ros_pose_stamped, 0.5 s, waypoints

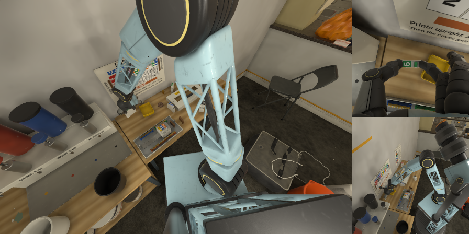R 544 443 115, 31 25 -92, 67 -74 2, 37, tips 0 -30 175, 30 99 175, 0 30 178, -30 104 172. Camera 9 193 756, 55 -8 -83, -15 -99 0
pose: {position: {x: 0.5441, y: 0.4432, z: 0.1150}, orientation: {x: -0.913, y: -0.354, z: -0.196, w: 0.062}}
gripper: {position: 0.0374}
thumb: {thumb_x: 0.0000, thumb_y: -0.0303, thumb_z: 0.1752}
index: {index_x: 0.0303, index_y: 0.0989, index_z: 0.1746}
middle: {middle_x: 0.0000, middle_y: 0.0304, middle_z: 0.1779}
ring: {ring_x: -0.0303, ring_y: 0.1043, ring_z: 0.1720}

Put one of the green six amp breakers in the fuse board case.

pose: {position: {x: 0.5297, y: 0.4311, z: 0.1238}, orientation: {x: -0.834, y: -0.512, z: -0.179, w: 0.101}}
gripper: {position: 0.0224}
thumb: {thumb_x: 0.0000, thumb_y: 0.0057, thumb_z: 0.1584}
index: {index_x: 0.0303, index_y: 0.0950, index_z: 0.1760}
middle: {middle_x: 0.0000, middle_y: -0.0261, middle_z: 0.1449}
ring: {ring_x: -0.0303, ring_y: 0.0999, ring_z: 0.1744}
